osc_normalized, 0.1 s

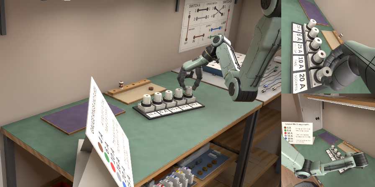R 479 -307 86, 0 0 -100, 90 43 0, 26, tips 18 33 148, 31 77 150, 9 78 150, -13 48 76. Base. Camera -129 1282 723, 45 -81 -38, -86 -51 8

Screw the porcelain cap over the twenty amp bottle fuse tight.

[-0.005, 0.000, -0.001, 0.004, 0.001, -0.208, 0.81, 0.000, 0.000, 0.000, 0.000, 0.000, 0.000, 0.000, 0.000, 0.000, 0.000, 0.000, -0.011, 0.000, 0.000, 0.000]
